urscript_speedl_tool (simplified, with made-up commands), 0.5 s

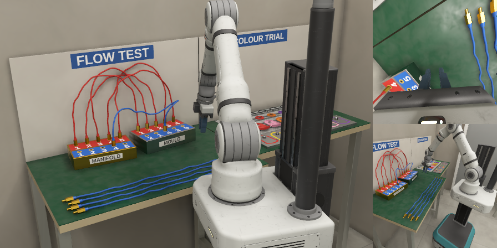R 54 635 1647, -10 99 13, 17 14 -97, 21. Base. Camera 1532, -1 35 94, 100 2 0

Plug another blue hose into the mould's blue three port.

speedl(in_tool([0.070, 0.113, 0.013, -0.05, 1.00, -0.49]), a=5)
rq_move(207)
set_base([0.000, 0.000, 0.000])
